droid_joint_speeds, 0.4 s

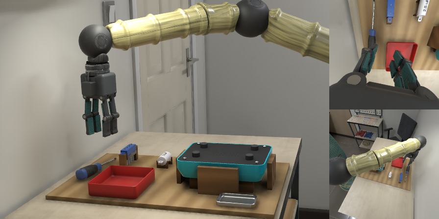R joints 114 7 62 58 -56 -83 -28, 919 58 1006, -1 1 -100, -95 32 1, 44. Torso joints 526. Base. Camera 395 1362 1339, 25 -95 -20, -97 -25 -4

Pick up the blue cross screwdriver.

[-0.19, -0.14, 0.01, -0.47, -0.06, -0.10, -0.62, 0.61, -0.001, 0.000, 0.000, 0.000]
